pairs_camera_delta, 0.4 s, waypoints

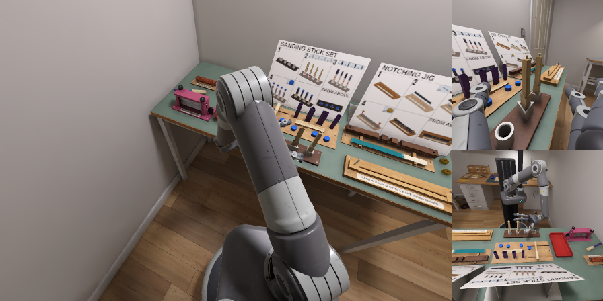R 276 -54 800, 100 -5 5, 7 83 -56, 152, tips 0 -87 178, 30 124 157, 0 88 179, -30 124 157. Base. Camera 714, 0 -58 -82

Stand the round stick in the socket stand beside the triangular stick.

position x=-4 y=-4 z=-4 rotation rx=+1.5 ry=-0.2 rz=+1.4 grip=-11 thumb thumb_x=+0 thumb_y=+7 thumb_z=-1 index index_x=+0 index_y=+0 index_z=+1 middle middle_x=+0 middle_y=-10 middle_z=+0 ring ring_x=+0 ring_y=+0 ring_z=+0 | base forward=+0 left=+0 turn_left=+0.0
